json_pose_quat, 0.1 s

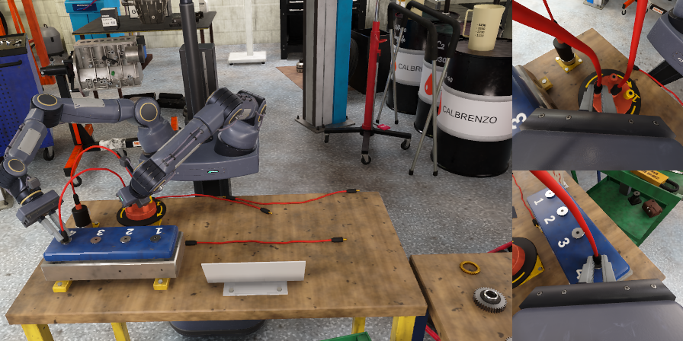R 645 -310 134, 35 61 -71, 86 -51 -1, 13. L 478 -164 129, -51 -50 -70, -70 71 0, 13. Base. Camera 1620 276 865, -87 -3 -49, -1 100 -5
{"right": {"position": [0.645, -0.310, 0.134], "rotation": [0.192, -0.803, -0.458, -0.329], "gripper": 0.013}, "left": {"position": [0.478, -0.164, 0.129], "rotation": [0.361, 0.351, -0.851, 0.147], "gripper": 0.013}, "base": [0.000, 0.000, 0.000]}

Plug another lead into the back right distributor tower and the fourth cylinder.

{"right": {"position": [0.644, -0.309, 0.134], "rotation": [0.193, -0.803, -0.458, -0.330], "gripper": 0.024}, "left": {"position": [0.479, -0.165, 0.129], "rotation": [0.362, 0.350, -0.851, 0.146], "gripper": 0.028}}
